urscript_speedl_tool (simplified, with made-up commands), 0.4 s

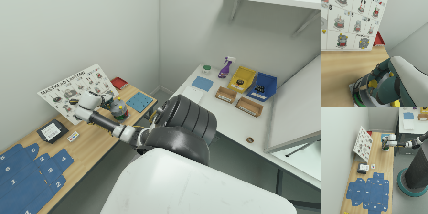R -355 583 426, 0 100 0, -9 0 100, 12, tips 12 34 124, 24 58 124, 5 62 125, -10 43 56, -22 42 51. Base. Head -69 54. Camera 1553, 0 81 59, 100 0 0

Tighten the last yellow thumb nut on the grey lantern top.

speedl(in_tool([0.001, 0.001, 0.000, -0.01, 0.00, 0.15]), a=5)
rq_move(255)
set_thumb([-0.001, 0.009, -0.004])
set_index([-0.002, -0.004, -0.001])
set_middle([-0.002, -0.009, -0.003])
set_ring([0.000, 0.000, 0.000])
set_little([0.000, 0.000, 0.000])
set_base([0.000, 0.000, 0.000])
set_head([0.00, 0.00])
